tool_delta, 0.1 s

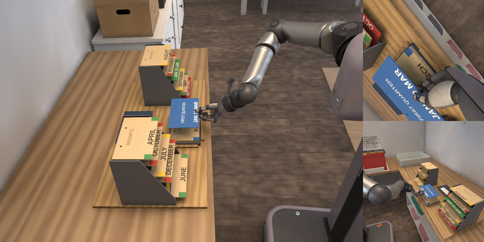R 20 704 902, -99 2 11, 3 100 7, 0, tips 13 35 104, 19 45 105, 6 44 105, -8 32 49. Base. Camera 1561, -4 64 77, 100 6 0

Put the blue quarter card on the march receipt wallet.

R500506500500500500500t502521490i498489495m499491495r500500500 B500500500
